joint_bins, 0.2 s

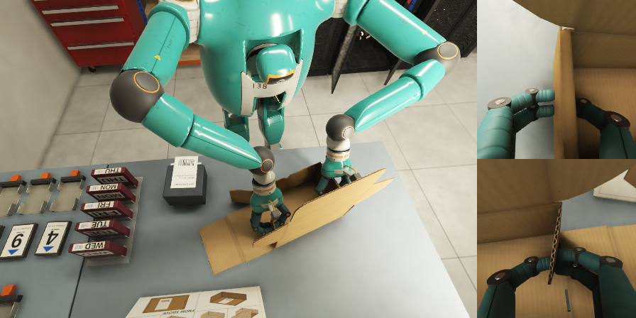R joints 98 45 -114 103 -131 48 10, 532 -129 30, 50 3 -86, 5 -100 0, 0, tips 0 -11 130, 12 7 130, -12 3 131. L joints 76 45 -85 108 -136 70 6, 491 92 26, 47 -3 -88, 7 -100 7, 5, tips 0 13 127, 12 -9 130, -12 -9 130. Torso joints 484. Base. Camera 690 -252 717, -52 12 -85, 27 96 -3

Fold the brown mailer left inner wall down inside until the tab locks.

128 128 128 128 128 128 128 0 128 128 128 128 128 128 128 128 128 130 125 127 126 132 135 128 0 128 127 128 128 129 127 128 128 128 128 128 128 128
